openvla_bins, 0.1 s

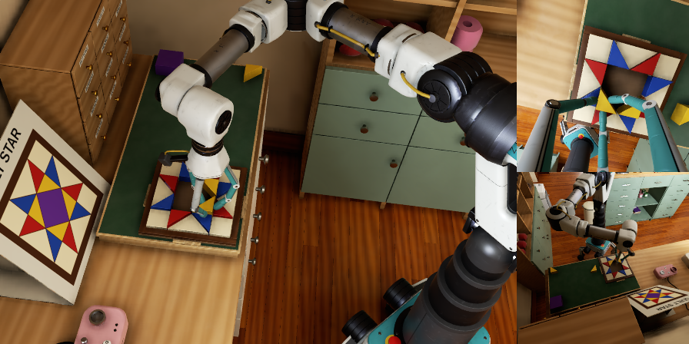R -109 74 1324, -6 62 79, 37 -72 59, 23, tips 0 -17 199, 16 9 199, -15 9 199. Base. Camera 1165, 6 -61 -79

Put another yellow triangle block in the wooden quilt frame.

128 128 128 128 128 128 37 128 128 128 128 128 128 128 128 128 128 128 128
